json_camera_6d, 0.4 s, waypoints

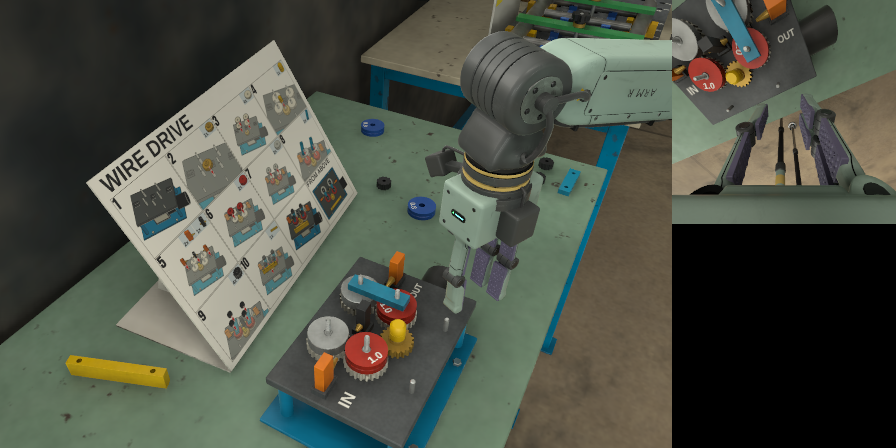R 151 69 653, 0 77 64, 83 -36 43, 40. Base. Camera 1467, 0 -76 -65
{"arm": {"position": [0.151, 0.069, 0.653], "rotation": [-0.561, -0.529, 0.637, 0.828, -0.362, 0.429], "gripper": 0.040}, "base": [0.000, 0.000, 0.000]}

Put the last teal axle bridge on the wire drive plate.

{"arm": {"position": [0.207, -0.013, 0.755], "rotation": [-0.278, -0.621, 0.733, 0.961, -0.182, 0.210], "gripper": 0.040}, "base": [0.000, 0.000, 0.000]}
